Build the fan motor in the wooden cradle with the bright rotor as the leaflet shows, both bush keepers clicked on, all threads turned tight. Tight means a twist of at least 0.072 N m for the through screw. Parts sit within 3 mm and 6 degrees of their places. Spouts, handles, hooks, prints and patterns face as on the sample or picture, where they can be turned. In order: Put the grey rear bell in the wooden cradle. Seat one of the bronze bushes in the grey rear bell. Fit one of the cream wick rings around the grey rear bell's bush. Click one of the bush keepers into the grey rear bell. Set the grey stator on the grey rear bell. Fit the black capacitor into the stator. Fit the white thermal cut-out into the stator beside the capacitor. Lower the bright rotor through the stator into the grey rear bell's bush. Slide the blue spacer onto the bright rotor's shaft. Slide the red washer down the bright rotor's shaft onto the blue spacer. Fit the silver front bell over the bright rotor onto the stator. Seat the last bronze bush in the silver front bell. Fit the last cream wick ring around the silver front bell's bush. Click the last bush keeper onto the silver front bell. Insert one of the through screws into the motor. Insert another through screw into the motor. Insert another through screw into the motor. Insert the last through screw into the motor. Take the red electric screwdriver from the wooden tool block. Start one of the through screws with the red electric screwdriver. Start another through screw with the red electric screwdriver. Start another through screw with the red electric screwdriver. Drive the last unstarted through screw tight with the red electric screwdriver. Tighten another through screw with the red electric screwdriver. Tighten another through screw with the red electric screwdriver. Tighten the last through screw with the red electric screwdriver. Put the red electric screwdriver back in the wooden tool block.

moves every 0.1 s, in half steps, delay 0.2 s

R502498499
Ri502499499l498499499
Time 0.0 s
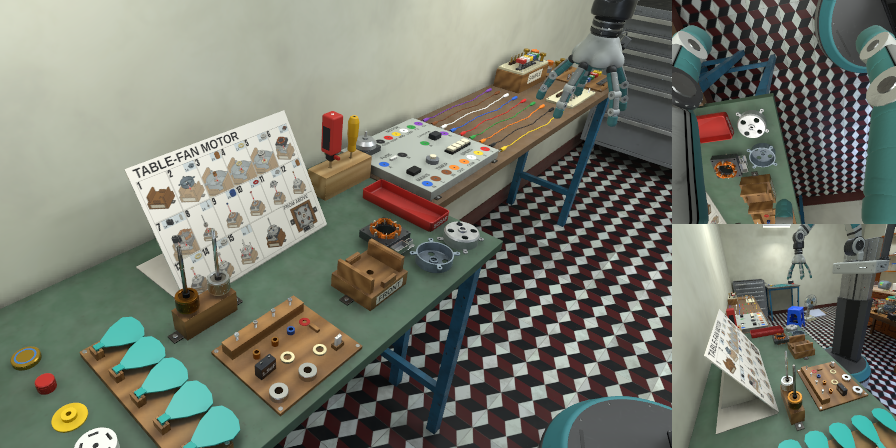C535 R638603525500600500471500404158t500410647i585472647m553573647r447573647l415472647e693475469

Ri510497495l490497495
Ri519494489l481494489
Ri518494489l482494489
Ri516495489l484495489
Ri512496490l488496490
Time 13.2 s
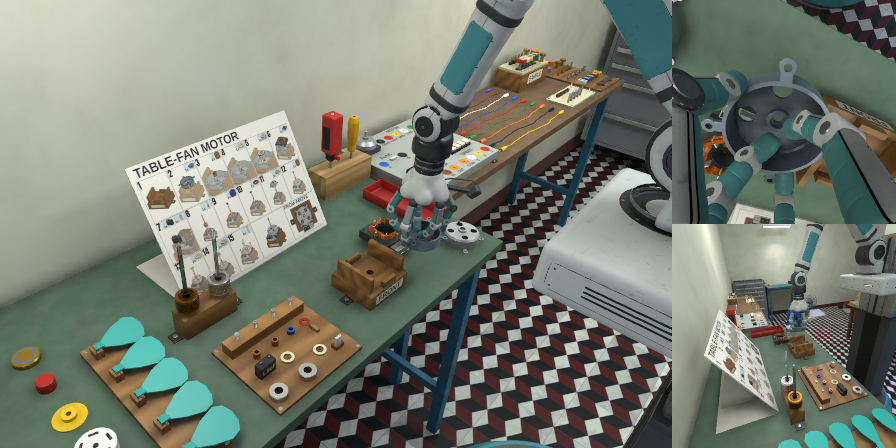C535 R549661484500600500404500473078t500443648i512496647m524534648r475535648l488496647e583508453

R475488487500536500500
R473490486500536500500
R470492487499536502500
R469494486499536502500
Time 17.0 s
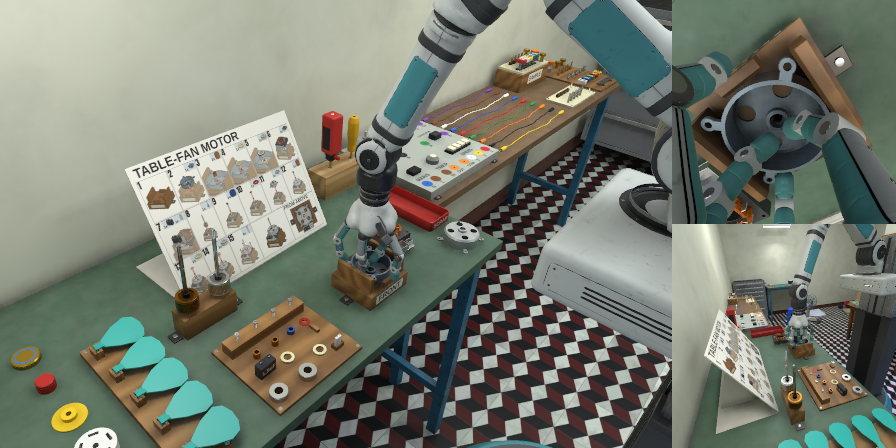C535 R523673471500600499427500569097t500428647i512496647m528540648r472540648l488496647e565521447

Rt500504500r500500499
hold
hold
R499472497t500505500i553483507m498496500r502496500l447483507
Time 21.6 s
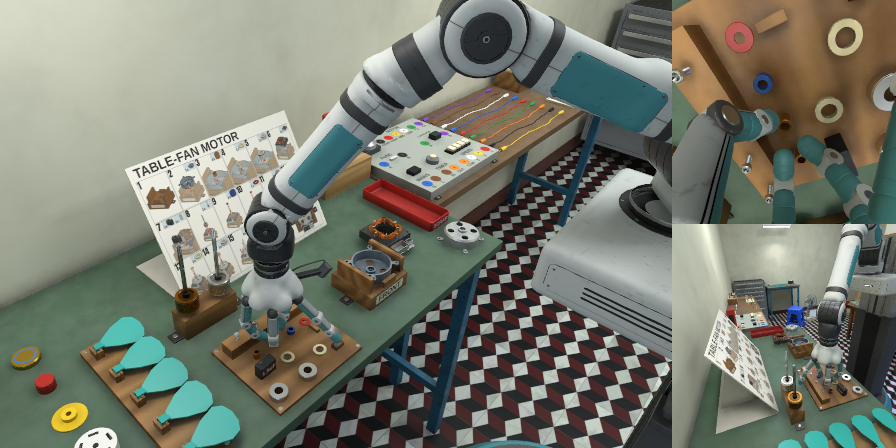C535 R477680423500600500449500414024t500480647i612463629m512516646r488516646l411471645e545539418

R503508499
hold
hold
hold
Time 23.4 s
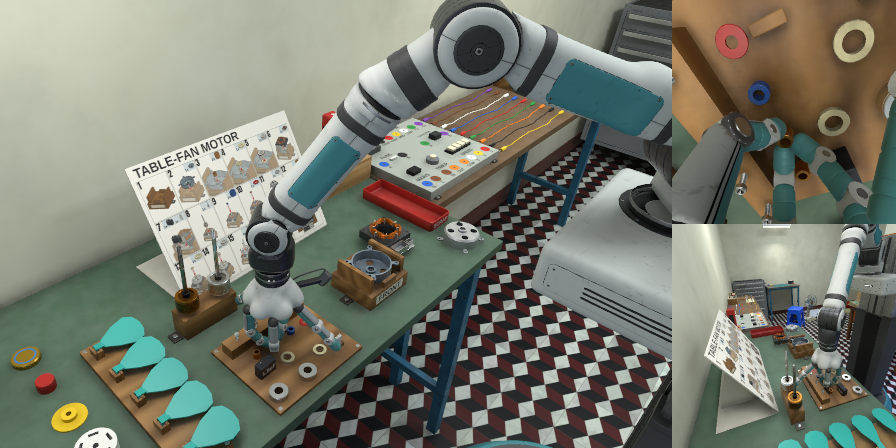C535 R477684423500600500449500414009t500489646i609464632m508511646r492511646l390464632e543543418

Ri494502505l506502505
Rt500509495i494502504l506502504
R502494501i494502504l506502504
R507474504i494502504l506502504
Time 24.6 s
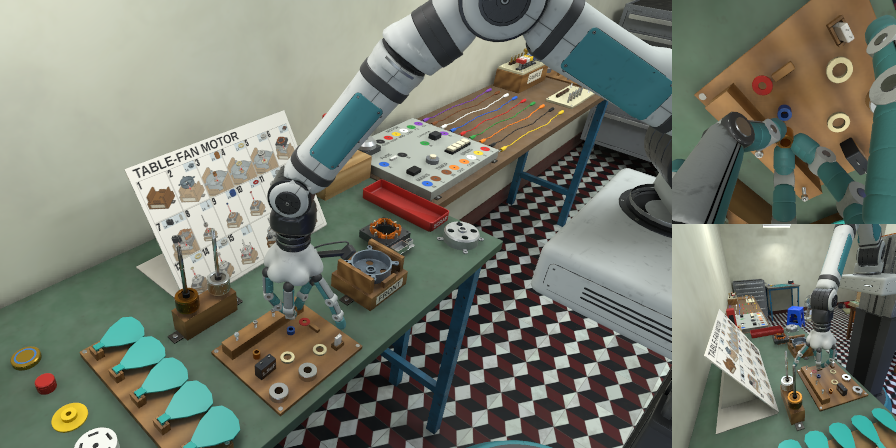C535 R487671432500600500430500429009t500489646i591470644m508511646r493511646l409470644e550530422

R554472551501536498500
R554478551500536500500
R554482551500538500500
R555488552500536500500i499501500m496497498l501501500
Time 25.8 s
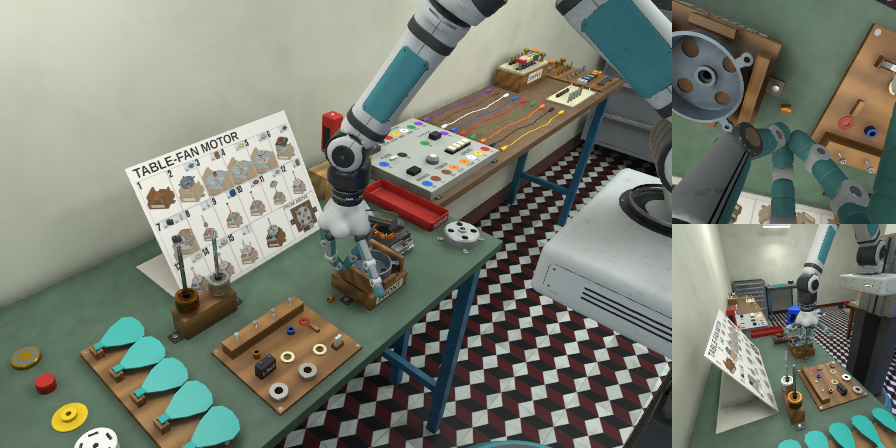C535 R509663455500600500403500476001t500494647i612463629m507507648r494507650l387463629e563516435

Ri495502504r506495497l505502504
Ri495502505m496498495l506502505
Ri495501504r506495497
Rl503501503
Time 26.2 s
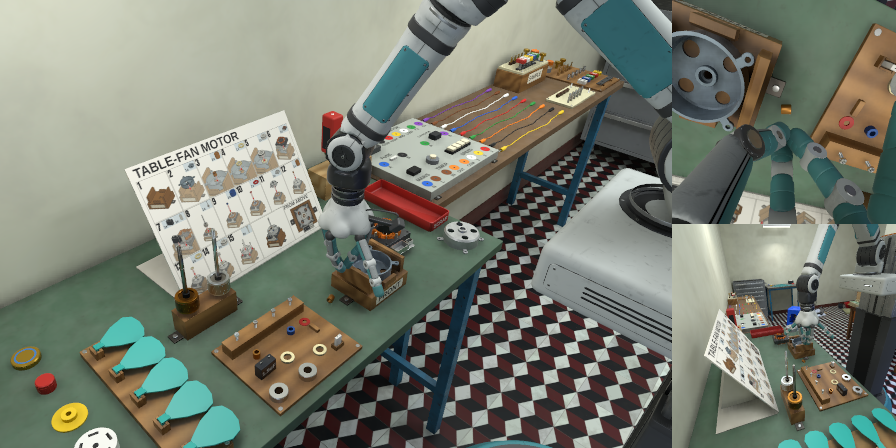C535 R509662455500600500403500476000t500495647i610465632m507506648r494506651l390465632e563516435

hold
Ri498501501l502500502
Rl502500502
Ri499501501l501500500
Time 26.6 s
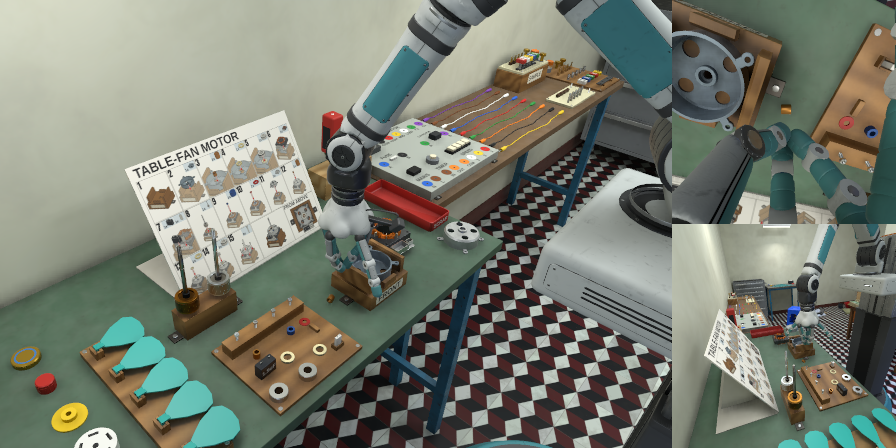C535 R509662455500600500403500476000t500495647i606465635m507507648r494505651l394466635e563516435

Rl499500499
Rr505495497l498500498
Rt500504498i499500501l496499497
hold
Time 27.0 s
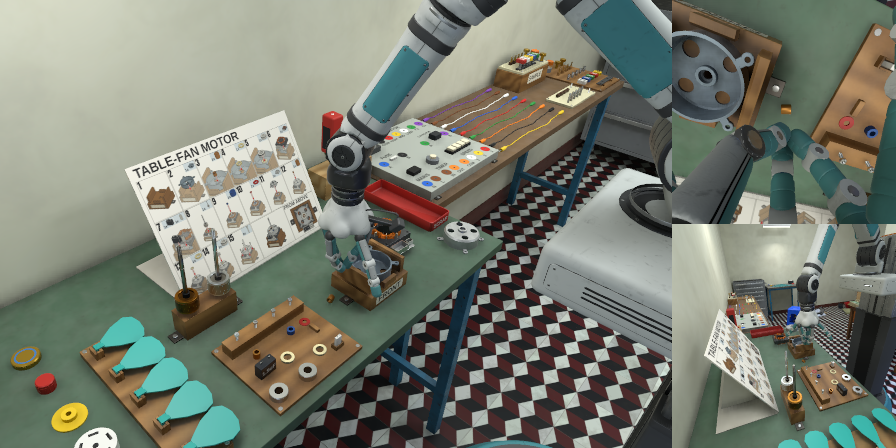C535 R509662455500600500403500476000t500495647i605466636m507507648r494506651l397467637e563516435

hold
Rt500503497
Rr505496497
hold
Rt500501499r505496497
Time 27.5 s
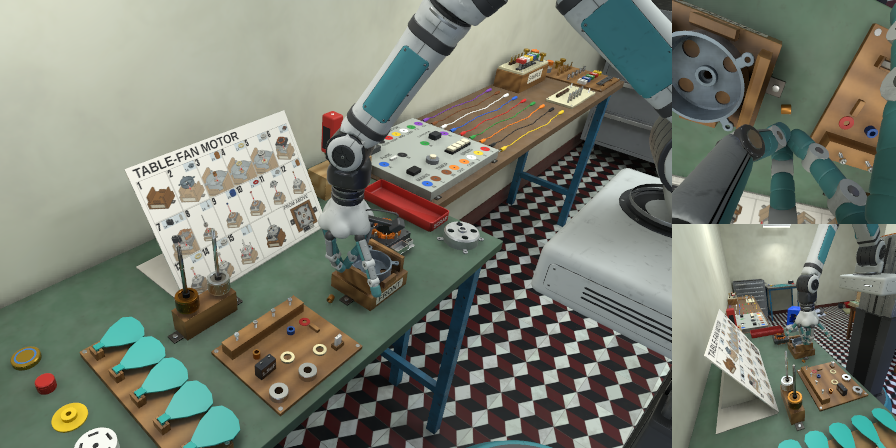C535 R509662455500600500403500476000t500495647i604466637m507506648r494505651l393465634e563516435

Rt500504498i494502505m496498498r503500499l506502505
Rt500511496i473510515m498501500r501504501l522509515
Rt500523489i450519520m504509506r496511503l552521523
Rt500528484i431527515m507513507r498509503l566527518
Rt500523486i447521507r494512503l559524509
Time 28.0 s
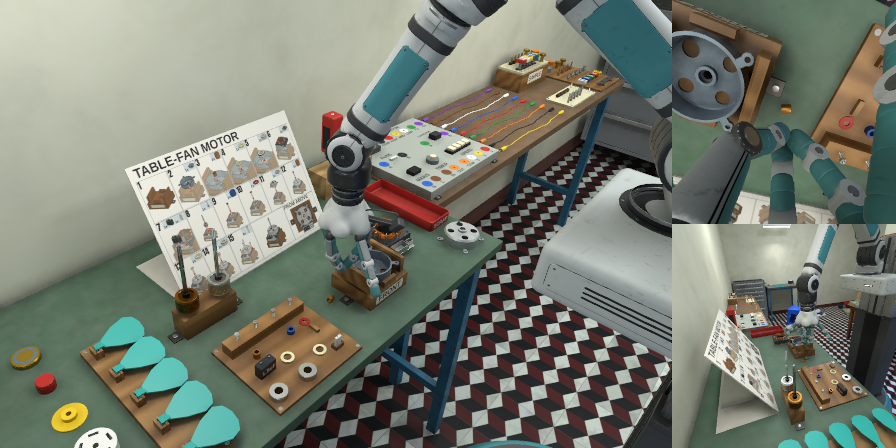C535 R509662455500600500403500476000t500495646i598468641m507507648r494506651l398467639e563516435

Rt500511493m504506502r496507502
Rt500499501r497506501l519508498
Rt500501500i493502498m500500499r499502499l510503497
Rt500494505i491501490m495493490r504493490l511501489
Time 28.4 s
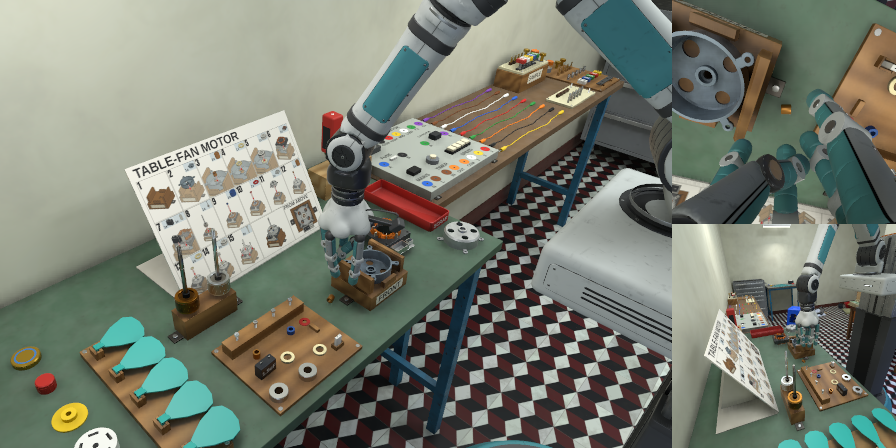C535 R509662455500600500403500476029t500522633i535493657m513519655r489519655l464494657e563516435

Rt500487509i490500472m498497473r500496474l507497472
Rt500482511i499496457m502503462r496502458l501495458
Ri506495462m506509463r494507462l494494466
Ri508496480
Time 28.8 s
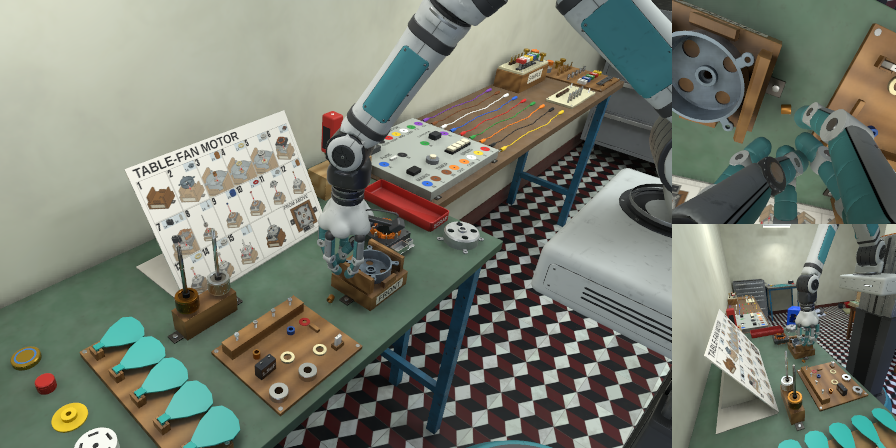C535 R509662455500600500403500476019t500518636i520497647m510513646r490515646l481498646e563516435

Rt500493504i505498495m503505492r498504494
Ri502499497m501502497r499502498l497499497
Rl498499496
R500502500503498499500
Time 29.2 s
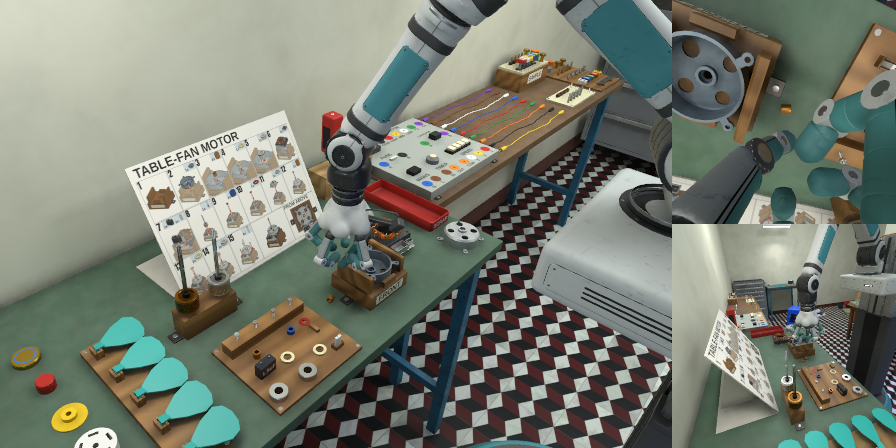C535 R509662455500600500403500476020t500502645i525492611m515521610r485521609l476492612e563516435

R496506502508496498500
R492522502520492493500
R488540500534486490500
R487554499542484488500
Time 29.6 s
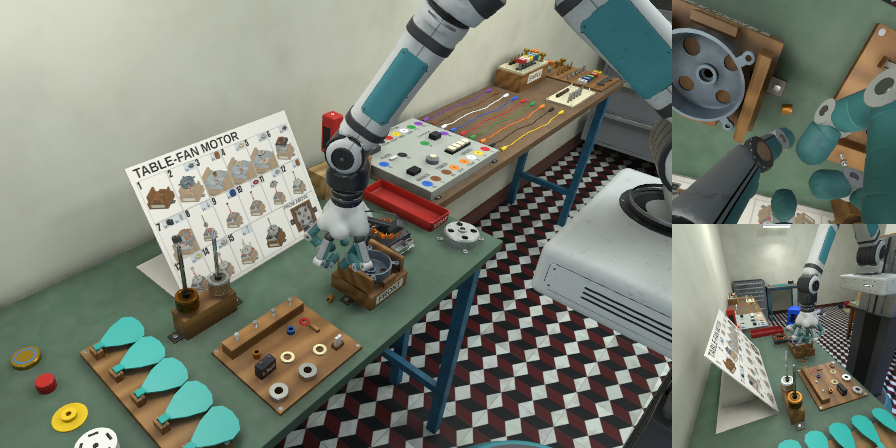C535 R508663455501600502403502475020t500501646i525492608m515521609r484521609l474492608e562517434

R486556501545482487500
R487552502538484490500
R492544502524492496500
R497532501
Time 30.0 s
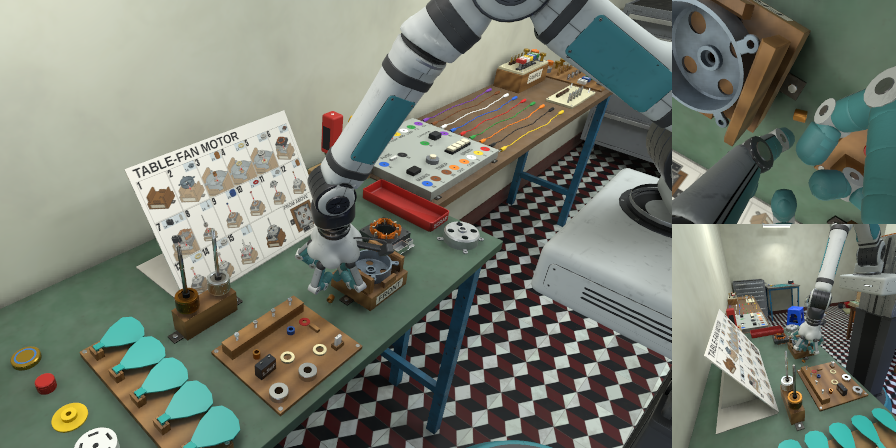C535 R506674456508595530407518467020t500501646i525492608m515522609r484521609l474492608e552527427

R502514501
R503502499500498500500
hold
hold
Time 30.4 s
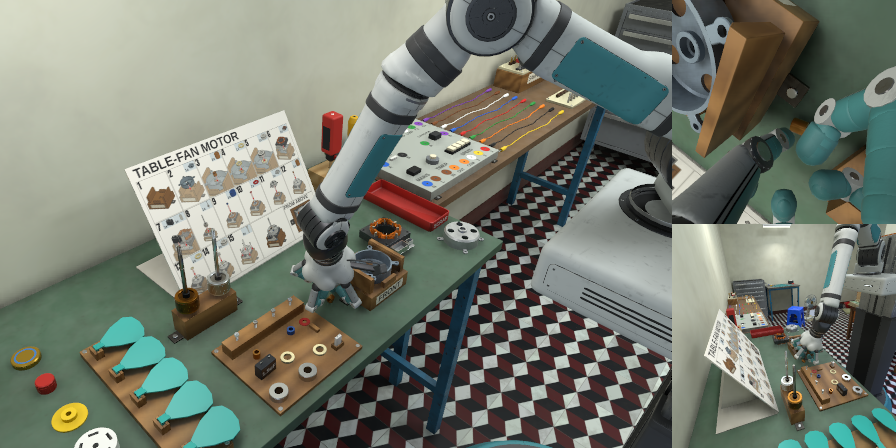C535 R504681456509591540409524466020t500501646i525492608m515522609r484521609l474492608e548535424

R502502501
R502506501
R503508502
R503508499
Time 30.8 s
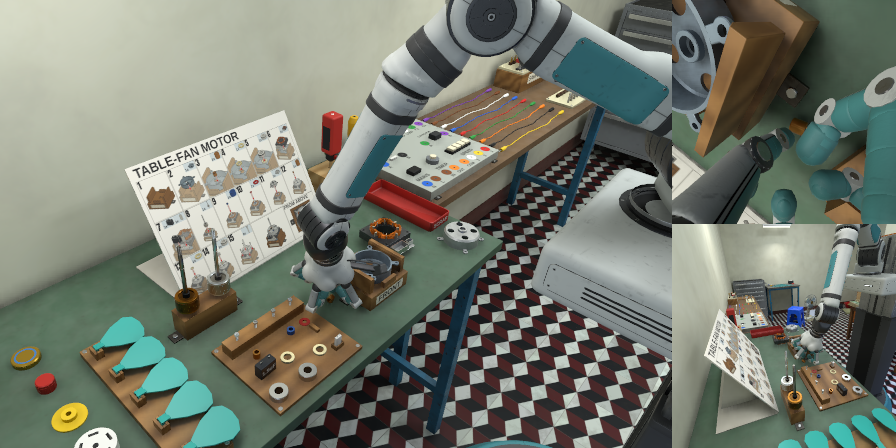C535 R504681456509591540409524465020t500501646i525492608m515522609r484521609l474492608e548535424

R503510499
R503508499
R500506496
R498506492t500499500
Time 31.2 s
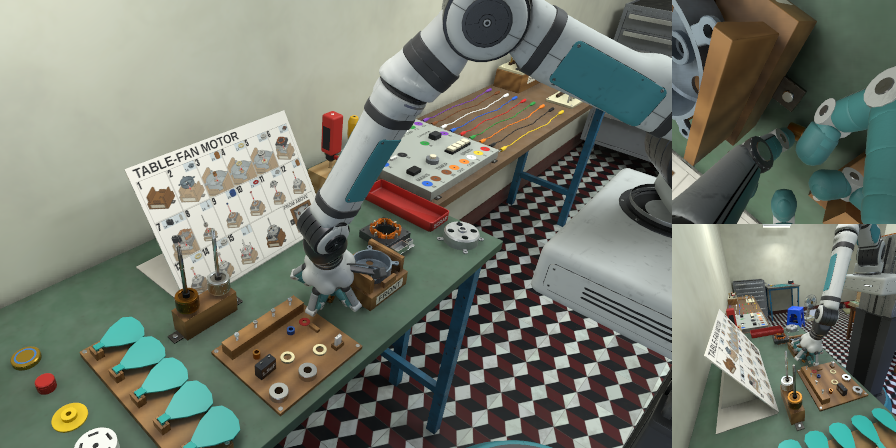C535 R504683456509591540409524466020t500501646i525492608m515522609r484521609l474492608e547537424

R498502492
R499500490
R500500488
R499500490
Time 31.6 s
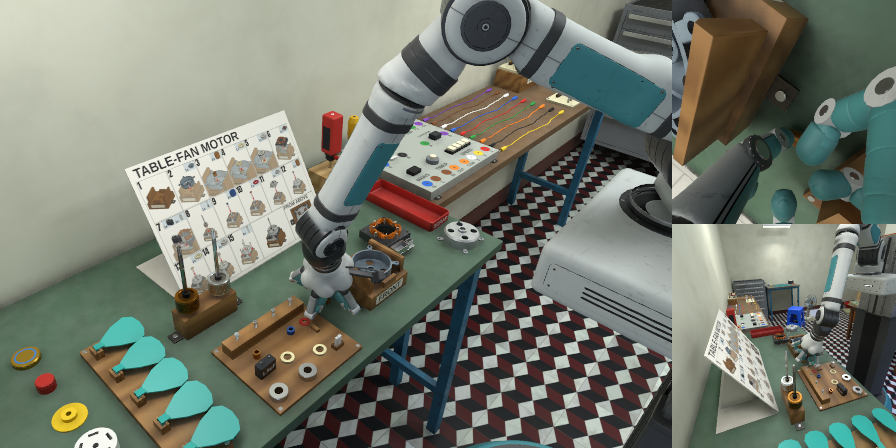C535 R503684455509591540409524465019t500500646i525492608m515522609r484521609l474492608e546537423

R499498490
R499496490
hold
R501498498
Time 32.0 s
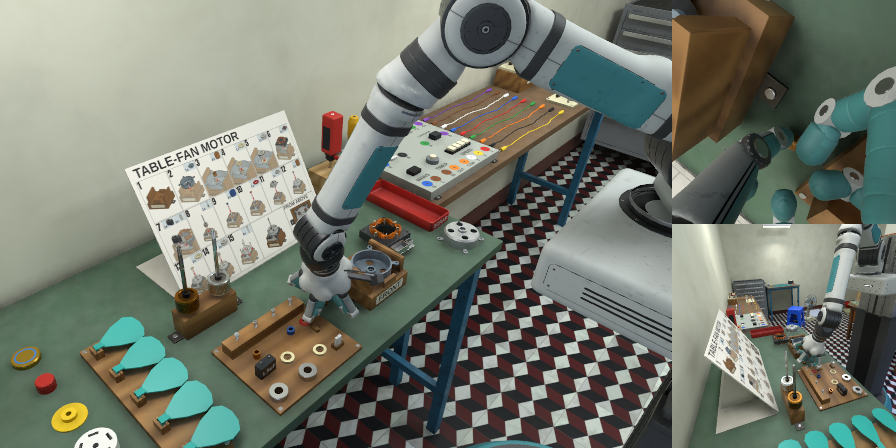C535 R503684453509591540409524466020t500499646i525492608m515522609r484521609l474492608e546538422

hold
hold
R503482499
R503466499
R502460501
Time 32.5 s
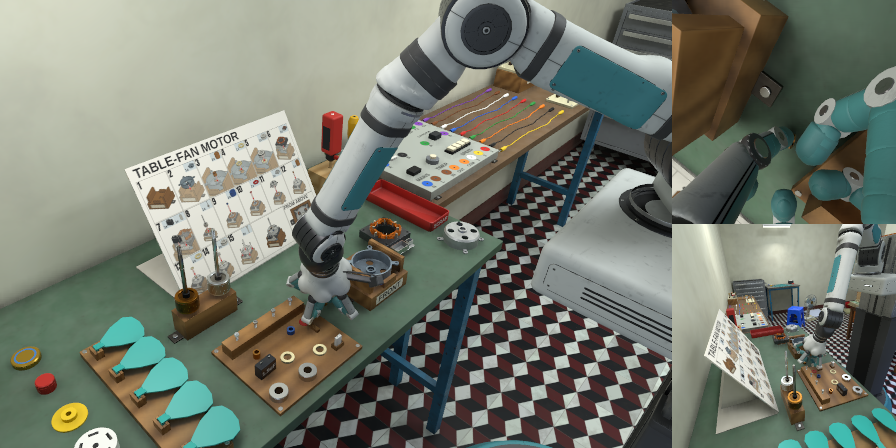C535 R502684452509591540409524465020t500499646i525492608m515522609r484521609l474492608e546538421

R503468502
R502480501
R503492499
hold
